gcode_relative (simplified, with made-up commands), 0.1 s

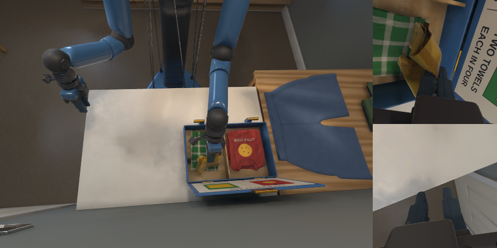R 416 -399 197, 30 1 -95, 95 -8 30, 24. L 647 123 132, 52 1 -86, 86 1 52, 6. Base. Camera 751 -47 947, -31 9 -95, 6 100 7

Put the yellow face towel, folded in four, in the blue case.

T2 G91 G1 X-5.7 Y0.2 Z-0.6 A0.0 B0.6 C0.0 S3.6
